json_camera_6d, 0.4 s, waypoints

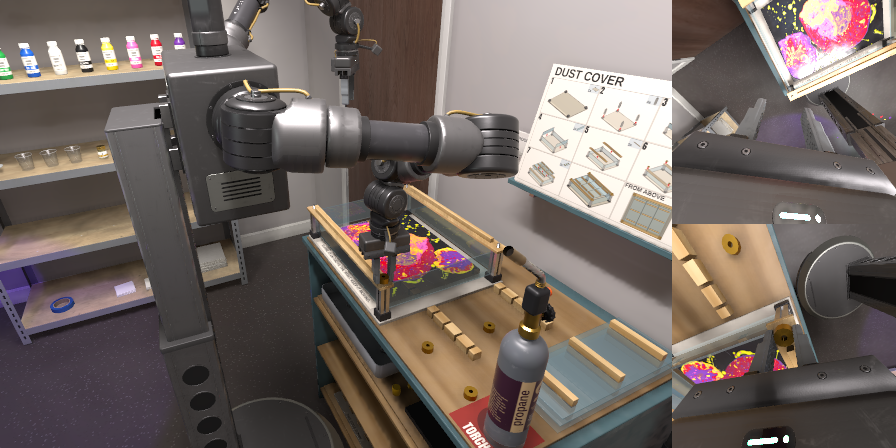R 115 127 1036, 3 87 48, -96 16 -21, 25. L 36 -376 1276, 3 88 48, -27 47 -84, 50. Base. Camera 1588, -3 -88 -48
{"right": {"position": [0.115, 0.127, 1.036], "rotation": [0.264, 0.459, -0.848, -0.964, 0.156, -0.215], "gripper": 0.025}, "left": {"position": [0.036, -0.376, 1.276], "rotation": [0.962, 0.102, -0.252, -0.270, 0.470, -0.840], "gripper": 0.050}, "base": [0.000, 0.000, 0.000]}

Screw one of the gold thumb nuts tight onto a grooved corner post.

{"right": {"position": [0.115, 0.127, 1.036], "rotation": [-0.250, 0.474, -0.844, -0.968, -0.093, 0.234], "gripper": 0.040}, "left": {"position": [0.036, -0.376, 1.275], "rotation": [0.962, 0.102, -0.252, -0.270, 0.471, -0.840], "gripper": 0.050}, "base": [0.000, 0.000, 0.000]}
